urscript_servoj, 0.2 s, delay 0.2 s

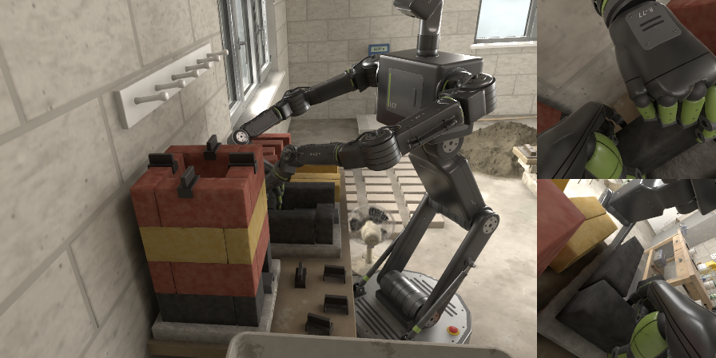R joints 68 29 -79 51 112 -93 -137, 509 -190 130, 12 22 -97, -86 51 1, 45, tips 15 6 125, 15 87 126, 6 44 69, -10 40 62, -22 40 55. L joints 73 3 -98 66 50 -46 50, 557 -109 129, -1 -2 -100, -86 52 0, 44, tips 15 -6 124, 15 -87 125, 7 -43 71, -10 -41 61, -22 -40 55. Torso joints 460. Base. Camera 960 1003 813, -32 -84 -44, -92 38 -7
servoj([1.1796, 0.5122, -1.3786, 0.8831, 1.9556, -1.6156, -2.3874]) # right
rq_move(135) # right
set_thumb([0.015, 0.006, 0.125]) # right
set_index([0.015, 0.087, 0.126]) # right
set_middle([0.006, 0.044, 0.069]) # right
set_ring([-0.010, 0.040, 0.062]) # right
set_little([-0.022, 0.040, 0.055]) # right
servoj([1.2774, 0.0455, -1.7150, 1.1577, 0.8724, -0.8110, 0.8728]) # left
rq_move(137) # left
set_thumb([0.015, -0.006, 0.124]) # left
set_index([0.015, -0.087, 0.125]) # left
set_middle([0.007, -0.043, 0.071]) # left
set_ring([-0.010, -0.041, 0.061]) # left
set_little([-0.022, -0.040, 0.055]) # left
set_torso([0.460])
set_base([0.000, 0.000, 0.0000])

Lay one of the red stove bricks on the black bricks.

servoj([1.1966, 0.6011, -1.3492, 1.0739, 1.9687, -1.6156, -2.2628]) # right
rq_move(137) # right
set_middle([0.006, 0.043, 0.074]) # right
set_ring([-0.010, 0.040, 0.065]) # right
set_little([-0.022, 0.039, 0.058]) # right
servoj([1.3305, 0.0948, -1.6886, 1.2953, 0.8815, -0.9002, 0.9045]) # left
rq_move(140) # left
set_middle([0.006, -0.043, 0.074]) # left
set_ring([-0.010, -0.040, 0.066]) # left
set_little([-0.021, -0.040, 0.059]) # left
set_base([0.000, 0.000, -0.0002])
